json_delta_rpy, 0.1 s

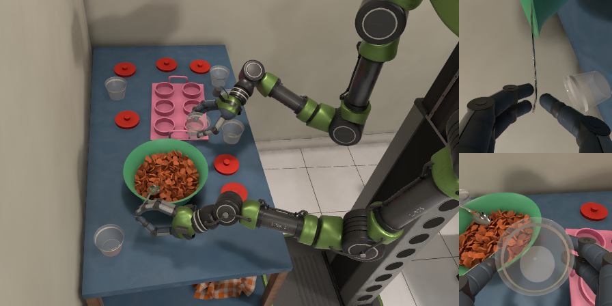R 513 -297 925, 82 9 -56, 10 -99 0, 63, tips 0 -41 145, 12 40 146, -12 38 146. L 700 2 895, 94 -34 0, 16 44 -88, 7, tips 0 14 145, 12 -11 147, -12 -11 146. Base. Camera 674 610 1839, -20 -64 -75, -98 18 11

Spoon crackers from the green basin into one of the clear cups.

{"right": {"grip": 0.38}, "left": {"grip": 0.00, "index": {"index_x": 0.0, "index_y": 1.3, "index_z": 0.0}, "middle": {"middle_x": 0.0, "middle_y": 1.1, "middle_z": 0.0}}}
